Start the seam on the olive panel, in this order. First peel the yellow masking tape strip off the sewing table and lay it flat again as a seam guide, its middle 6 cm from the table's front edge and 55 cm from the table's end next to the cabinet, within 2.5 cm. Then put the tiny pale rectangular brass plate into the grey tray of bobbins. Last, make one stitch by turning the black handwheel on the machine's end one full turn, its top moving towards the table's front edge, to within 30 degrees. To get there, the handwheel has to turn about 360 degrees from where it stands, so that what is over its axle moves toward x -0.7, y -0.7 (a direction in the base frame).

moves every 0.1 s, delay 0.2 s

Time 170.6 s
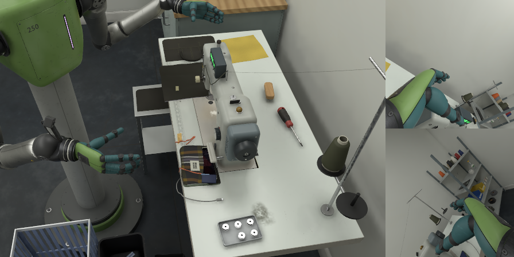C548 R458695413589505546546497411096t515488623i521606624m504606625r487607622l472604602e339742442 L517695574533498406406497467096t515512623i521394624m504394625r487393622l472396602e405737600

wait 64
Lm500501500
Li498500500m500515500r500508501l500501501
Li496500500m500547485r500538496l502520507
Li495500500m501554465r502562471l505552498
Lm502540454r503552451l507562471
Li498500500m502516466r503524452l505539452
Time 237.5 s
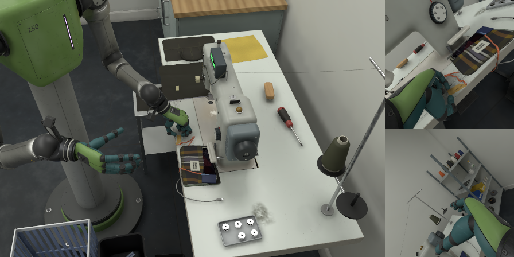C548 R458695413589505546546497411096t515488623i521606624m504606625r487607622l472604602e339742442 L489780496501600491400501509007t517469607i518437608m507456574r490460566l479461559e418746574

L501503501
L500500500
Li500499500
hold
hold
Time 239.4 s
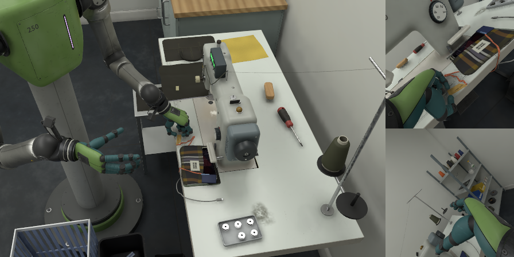C548 R458695413589505546546497411096t515488623i521606624m504606625r487607622l472604602e339742442 L490780496500600491400501509008t517469606i518437607m507456574r490460566l479461559e420746576

L501501500500500502500
Lt501501501
Li500500501
hold
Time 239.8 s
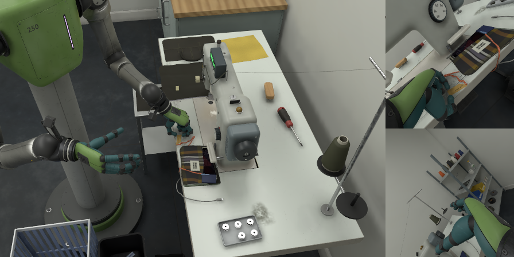C548 R458695413589505546546497411096t515488623i521606624m504606625r487607622l472604602e339742442 L490780496499600491400500509008t517469606i518437607m507456574r490460566l479461559e421746575

hold
Lt500499500i500501500
Lt499495500i500505500
hold
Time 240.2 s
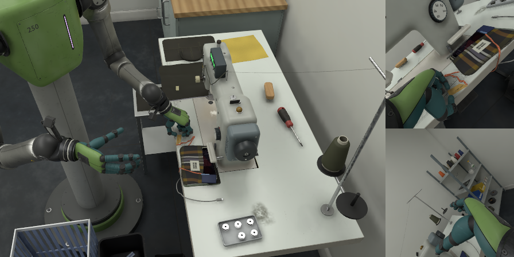C548 R458695413589505546546497411096t515488623i521606624m504606625r487607622l472604602e339742442 L490780496499600491400500509008t518469607i518437608m507456574r490460566l479461559e421746575

Lt500496500i501505500
Lt500502500i500504501
Li500504501
Li500504501
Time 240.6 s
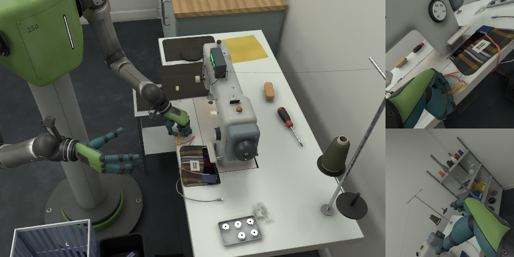C548 R458695413589505546546497411096t515488623i521606624m504606625r487607622l472604602e339742442 L490780496499600491400500509002t517466607i519442607m507456574r490460566l479461559e421746575

L499501500i500505500
Lt500497499i500502499r500500499
Lt501495498i501502498m500500497r500500497l500500497
Ll501500497
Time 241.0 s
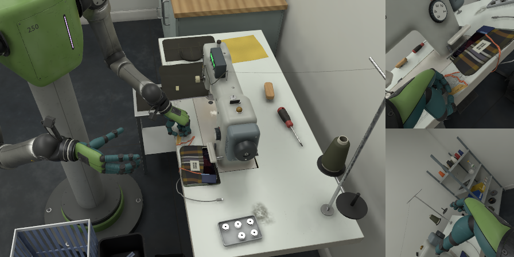C548 R458695413589505546546497411096t515488623i521606624m504606625r487607622l472604602e339742442 L490780496499600491400500509001t517468607i519448608m507456574r490460566l479461559e421746575

Lm500500497r500500497
Lt500497499i500501500m500500497r500500497l501499498
Lm500500497l500500498
L501501500m500500497r500499498l500500498
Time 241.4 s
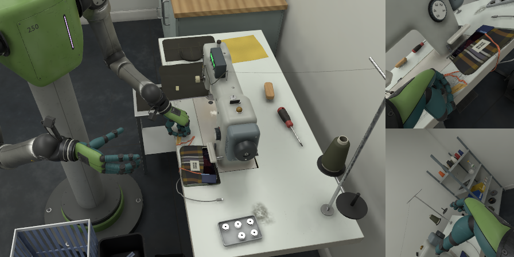C548 R458695413589505546546497411096t515488623i521606624m504606625r487607622l472604602e339742442 L490780496499600491400499509000t518465606i520449606m507456571r490460563l479461557e421746575

Li500501500r500499498l500499498
Lt501497499
Lr499499499
hold
hold
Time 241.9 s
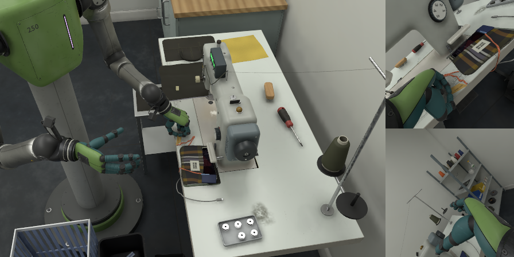C548 R458695413589505546546497411096t515488623i521606624m504606625r487607622l472604602e339742442 L490780496499600491400500509000t517464606i520450606m507456567r490459559l479459554e421746575

hold
hold
Lm500499499
hold
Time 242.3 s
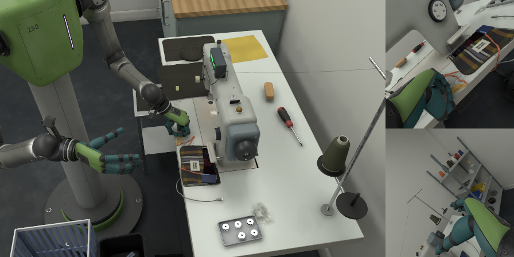C548 R458695413589505546546497411096t515488623i521606624m504606625r487607622l472604602e339742442 L490780496499600491400500509000t518464606i520450606m507456567r490459559l479459553e421746575

hold
hold
hold
hold
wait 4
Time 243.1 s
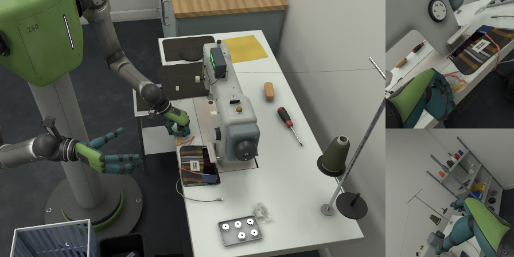C548 R458695413589505546546497411096t515488623i521606624m504606625r487607622l472604602e339742442 L490780496499600491400500509000t518464606i520450606m507455566r490459559l479459553e421746575

hold
L501500500500500499500t500498500i499498501m500501501r500500501l501501501
L500500500500500498500t500502501i498492502m500501505r500502503l500500502
Lt500504501i498488502m499499505r501503504l501501505
Lt500505502i498488501m499499504r500502504l500501504
Lt500505501i499491500m500500502r500500502l500502503
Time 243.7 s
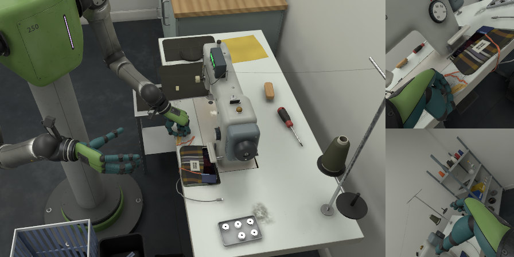C548 R458695413589505546546497411096t515488623i521606624m504606625r487607622l472604602e339742442 L490780496500600491400501509000t517465606i519446607m507456569r490460561l478459555e420746576

L500501500i499494500m500500502r500499501l500500502
L501501500t500503500i500499500m500500502r500499501l500500501
Li500502500r500499501
L502501500t500498499i500503499m500501501
